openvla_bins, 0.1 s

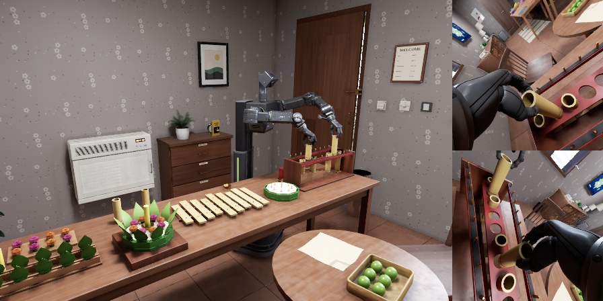R 544 -36 1895, 1 97 25, 98 4 -19, 30, tips 12 16 105, 20 59 105, 5 60 105, -9 36 47, -18 35 43. L 767 -101 2034, 2 97 25, -56 -20 80, 29, tips 13 -19 104, 20 -60 105, 5 -62 105, -9 -36 47, -18 -35 43. Base. Camera 1488, -1 -97 -25

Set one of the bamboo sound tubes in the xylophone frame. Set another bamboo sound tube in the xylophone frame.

128 129 128 128 128 128 48 128 127 129 128 128 128 128 128 128 128 128 128 128 128 128 128 128 128 128 128 128 46 128 128 128 128 128 128 128 128 128 128 128 128 128 128 128 128 128 128
